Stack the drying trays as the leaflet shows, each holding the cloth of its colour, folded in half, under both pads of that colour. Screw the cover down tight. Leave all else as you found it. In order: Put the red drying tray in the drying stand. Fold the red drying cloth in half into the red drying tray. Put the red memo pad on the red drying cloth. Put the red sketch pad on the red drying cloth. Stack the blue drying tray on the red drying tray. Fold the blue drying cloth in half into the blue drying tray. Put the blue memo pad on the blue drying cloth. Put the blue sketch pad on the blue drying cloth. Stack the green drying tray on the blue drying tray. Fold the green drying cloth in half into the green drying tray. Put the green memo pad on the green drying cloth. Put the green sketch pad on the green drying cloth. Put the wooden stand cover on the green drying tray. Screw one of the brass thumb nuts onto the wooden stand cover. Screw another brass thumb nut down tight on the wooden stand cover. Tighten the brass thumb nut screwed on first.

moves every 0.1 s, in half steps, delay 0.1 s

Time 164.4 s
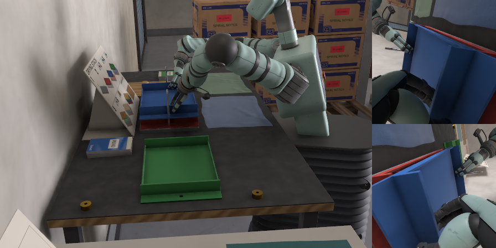C523 R479635681449586497507500400026t512520604i517558605m504559605e562605736 L484634607449586496507500400026t513480604i518441606m504441605e524560524

L502498496
hold
hold
hold
R503492498t500499500i500501500m500501500 L507494500t500501500i500499500m500499500
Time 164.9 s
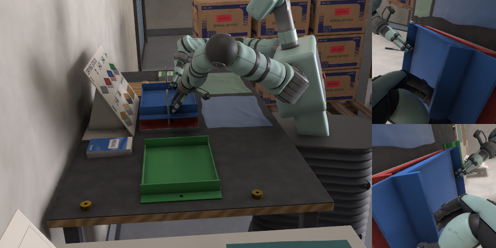C523 R479635681449586496507500400026t512520604i517558605m504559605e562605736 L484635607449586496507500400026t513480604i518441606m504441605e525560523

R506486498t500498500i500502500m500502500 L511488498t500502500i500498500m500498500
R512478500 L513480499
R516470499t500497500i500502500m500502500 L514470500t500502500i500498500m500498500
R519464500 L517464501
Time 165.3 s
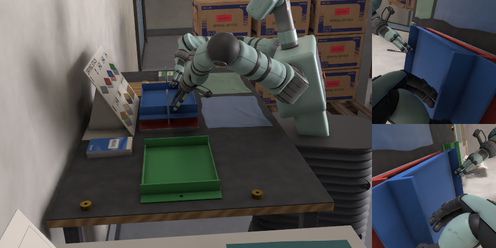C523 R481631681449586496507500400030t512518604i517560605m504561605e563603737 L486631607449586496507500400030t513482604i518439606m504439605e527558522

R522458500t501498500i500502500m500502500 L522460500t500502500i500498500m500498500
R524454501 L524456501499500498500
R525452498500500496500t500498500i500502500m500502500 L530452502500500496500t500502500i500498500m500498500
R527448497500500493500 L534450502501500494500t500502500
